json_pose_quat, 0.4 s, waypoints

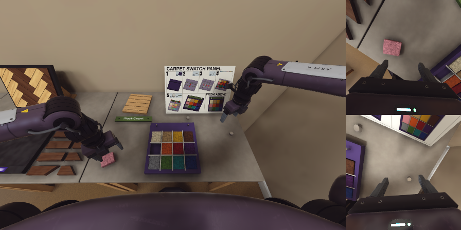R 505 -309 942, 0 0 -100, 44 -90 0, 84. L 323 281 918, 0 -1 -100, 57 -82 1, 84. Base. Head -1 52. Camera 130 0 1439, 62 -1 -79, -1 -100 0
{"right": {"position": [0.505, -0.309, 0.942], "rotation": [0.001, -0.974, -0.225, 0.001], "gripper": 0.084}, "left": {"position": [0.323, 0.281, 0.918], "rotation": [0.006, 0.955, 0.298, -0.001], "gripper": 0.084}, "base": [0.000, 0.000, 0.000], "head": [-0.010, 0.901]}

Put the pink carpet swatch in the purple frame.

{"right": {"rotation": [0.002, -0.974, -0.225, 0.000]}, "left": {"position": [0.317, 0.330, 0.906], "rotation": [0.001, 0.971, 0.239, 0.000]}, "head": [-0.008, 0.901]}
